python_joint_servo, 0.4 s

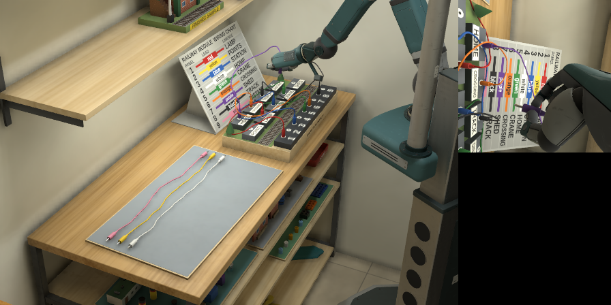R joints -17 22 128 -31 -58, 602 146 1054, 67 -33 -66, 50 86 8, 1, tips 18 34 106, 19 56 108, 6 44 63. Torso joints 697. Base. Camera -1200 1541 2102, 71 -47 -52, -55 -84 0
arm.servo_j([-0.300, 0.379, 2.234, -0.540, -1.010])
arm.gripper.move(0.001)
arm.move_thumb(0.018, 0.034, 0.106)
arm.move_index(0.019, 0.056, 0.108)
arm.move_middle(0.006, 0.044, 0.063)
torso.move(0.697)
base.move(0.000, 0.000, 0.000)

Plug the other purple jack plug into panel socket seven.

arm.servo_j([-0.098, 0.443, 2.277, -0.650, -1.121])
arm.gripper.move(0.000)
arm.move_thumb(0.018, 0.041, 0.103)
arm.move_index(0.020, 0.050, 0.104)
